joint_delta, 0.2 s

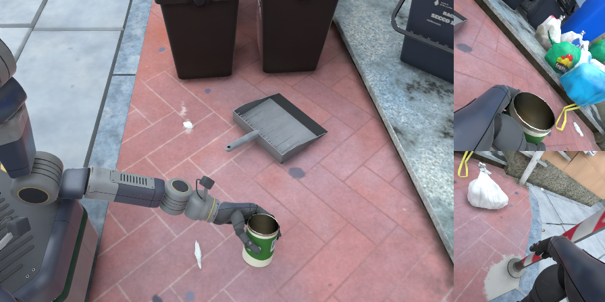R joints -39 14 -18 110 -27 -100 47, 359 40 310, 0 0 -100, 100 0 0, 96, tips 15 -12 123, 21 106 124, 4 106 125, -13 107 122, -28 104 102. L joints 26 3 25 62 105 -17 -19, 468 508 155, 97 -10 -24, -3 -97 25, 58, tips 16 -9 124, 21 -81 125, 4 -83 125, -12 -84 122, -27 -88 109. Torso joints 13. Camera 716 152 1040, -45 43 -79, 70 71 -1

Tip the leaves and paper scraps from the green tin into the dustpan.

L533508500531286524779485t500489499i500504500m500502500r500504500l500501500
